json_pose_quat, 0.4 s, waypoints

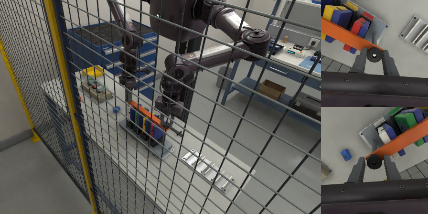R 430 69 1028, 0 0 -100, 49 87 0, 37. L 431 324 1028, 0 0 -100, -41 91 0, 30. Base. Camera 975 728 1651, -60 -50 -62, -69 72 9
{"right": {"position": [0.430, 0.069, 1.028], "rotation": [0.002, 0.255, 0.967, 0.000], "gripper": 0.037}, "left": {"position": [0.431, 0.324, 1.028], "rotation": [0.000, 0.209, -0.978, -0.001], "gripper": 0.030}, "base": [0.000, 0.000, 0.000]}

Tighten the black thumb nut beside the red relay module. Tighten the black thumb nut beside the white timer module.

{"right": {"position": [0.429, 0.069, 1.028], "rotation": [0.002, 0.309, 0.951, -0.001], "gripper": 0.018}, "left": {"position": [0.432, 0.325, 1.028], "rotation": [0.001, 0.154, -0.988, 0.000], "gripper": 0.018}}
